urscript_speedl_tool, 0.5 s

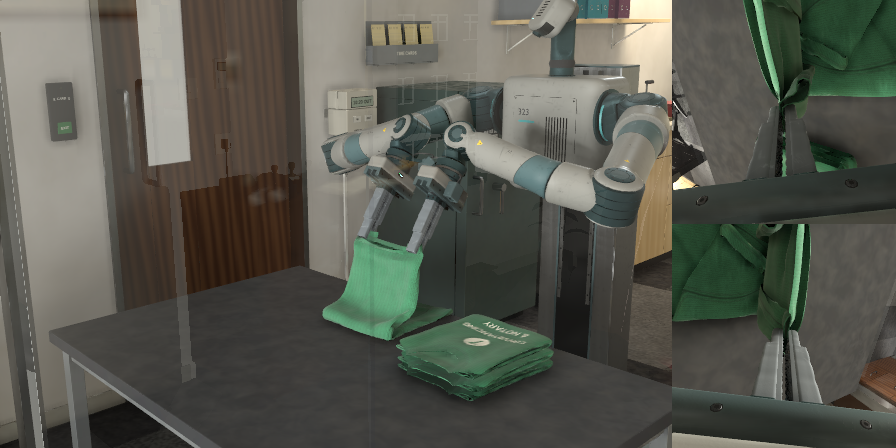R 59 434 1696, -43 82 -38, -61 -57 -54, 4. L 158 440 1586, -43 82 -38, 61 57 55, 5. Base. Camera 610, 0 23 97, 100 2 0

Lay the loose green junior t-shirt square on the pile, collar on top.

speedl(in_tool([-0.003, -0.073, 0.018, -0.29, 0.00, 0.00]), a=5) # right
rq_move(255) # right
speedl(in_tool([0.000, 0.072, 0.016, 0.28, 0.00, 0.00]), a=5) # left
rq_move(255) # left
set_base([0.000, 0.000, 0.000])
